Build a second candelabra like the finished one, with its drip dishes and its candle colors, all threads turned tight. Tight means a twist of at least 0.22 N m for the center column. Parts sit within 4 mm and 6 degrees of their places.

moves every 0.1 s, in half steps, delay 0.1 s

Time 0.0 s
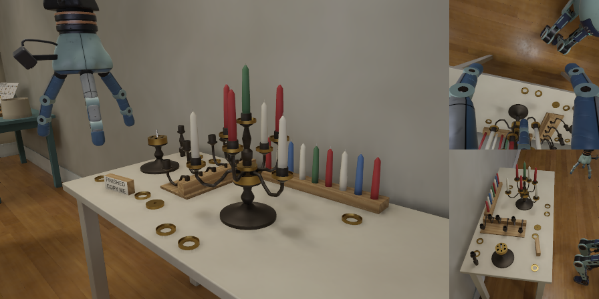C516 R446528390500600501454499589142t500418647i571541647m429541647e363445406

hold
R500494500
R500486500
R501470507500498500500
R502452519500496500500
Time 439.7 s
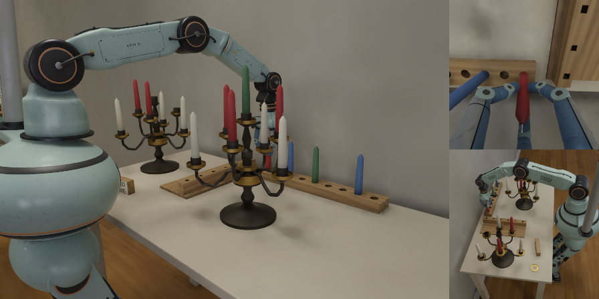C516 R539587558500600499473501596015t500483647i513508646m488508647e475486514

R500484500
R500468500
R500456500
R500450500
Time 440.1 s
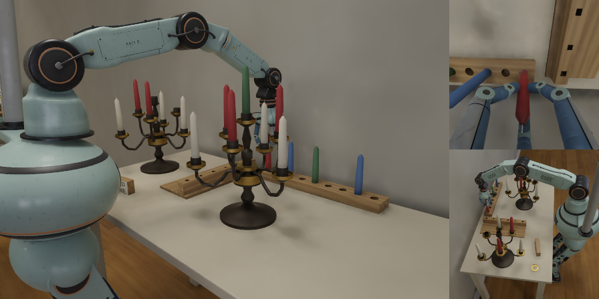C516 R539581558500600500473501596015t500483647i513508646m488508647e474482513

R500452500
R500462500
R500474500m509492494
hold
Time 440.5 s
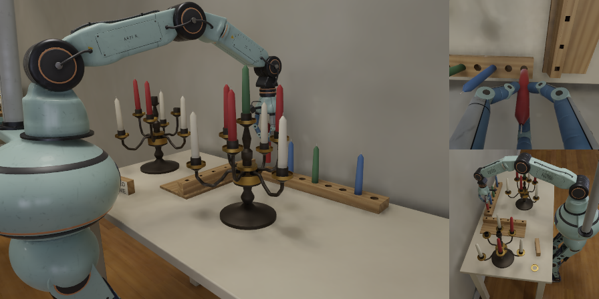C516 R539573558500600500473500596015t500483647i513508646m488508647e473477513

R500496500
hold
hold
R500494500
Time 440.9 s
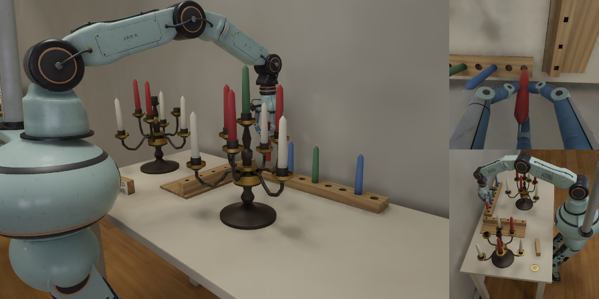C516 R539572558500600500473501596015t500483647i513508646m487507646e473477512

R497486502
R485476507500496500500
R471468515500492500500t500509496i492494496m510494495
R453456527500486500500
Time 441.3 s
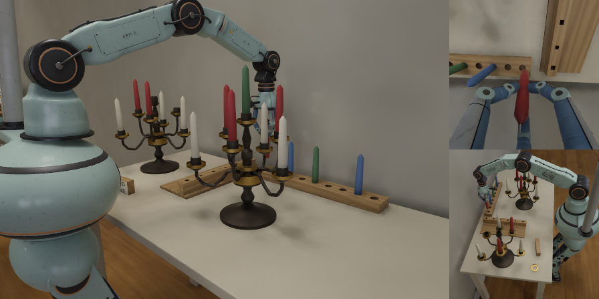C516 R536568560500600500471500596015t500483647i513508646m487507646e470472513

R433450535500480500500
R418446545500476500500
R408446551498474501500t500511495i490493494m511492494
R403448552498472501500t500512495i489492493m513491493
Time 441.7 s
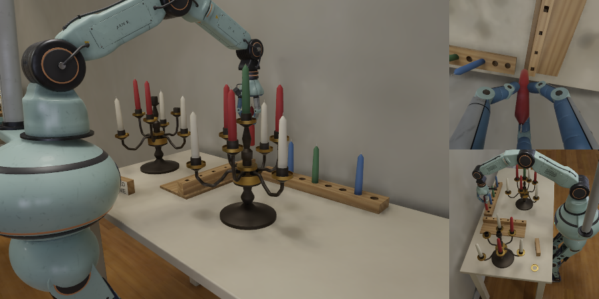C516 R519556569501600500455501589015t500483647i513507646m488507647e460458516

R403448552500472503500t500512494i488491492m513491492
R404448553501474502500t500510495i490493494m511492494
R406448552500474500500t500511495i489492494m512491493
R406448552498472501500t500512494i489492493m513491492
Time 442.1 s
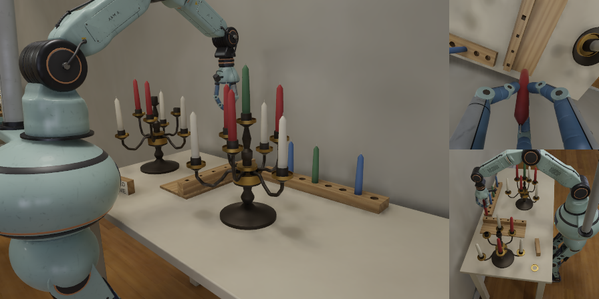C516 R498545581501600500437501578015t500483647i513507646m488507647e447448519

R404450553500472503500t500511496i491493495m511492494
R403448555500474503500t500509496i492493496m510493495
R403448552501474502500i493494496m509493495
R406448552500472500500i492493495
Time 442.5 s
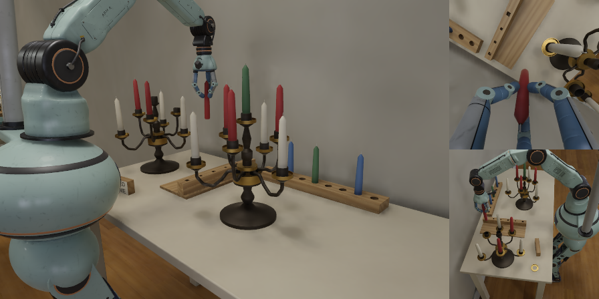C516 R476534592501600500423500564015t500483647i513507646m488507647e436442521

R404448553500472500500i492494495
R408452551500474503500
R414460546500476503500
R430476538500480500500
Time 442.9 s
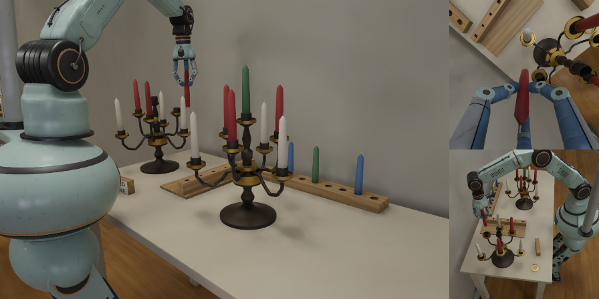C516 R457524603500600500412500547015t500483647i513507646m488507647e427441524

R448492528500486500500
R470508517501492502500
R486516508501496502500
R495516504
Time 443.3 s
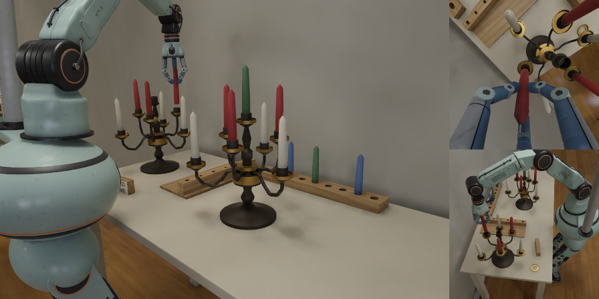C516 R449524607500600500409500540015t500483647i513507646m488507647e423442526

R498512501
R500506500
hold
hold
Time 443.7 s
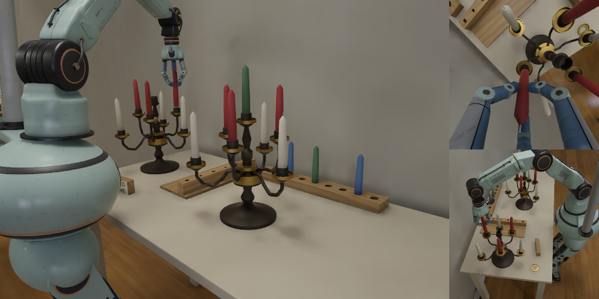C516 R449526607500600500409500540015t500483647i513507646m488507647e423442527

R501502502
R501506502
R501510502
R501508502
R500506500
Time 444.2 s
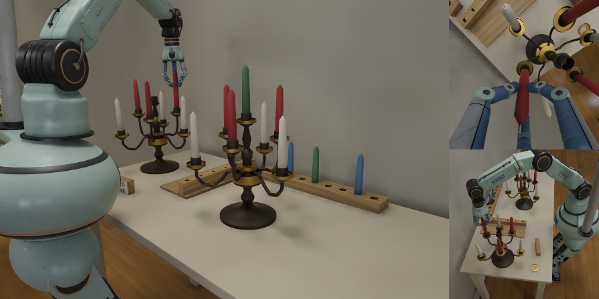C516 R449527608500600500409500540015t500483647i513507646m488507647e424443527

R500506500
R500508500
R500510500
R501510502
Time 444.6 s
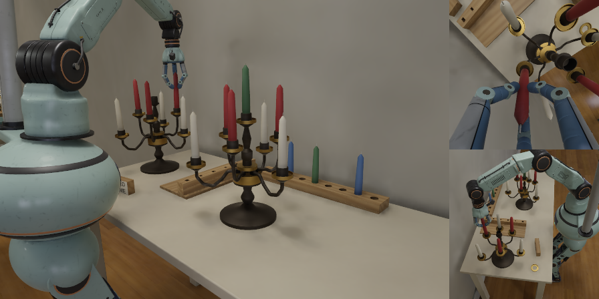C516 R449529608500600500409500540015t500483647i513507646m488507647e424443528

R501510502
R501512502
R502512503
R502510503
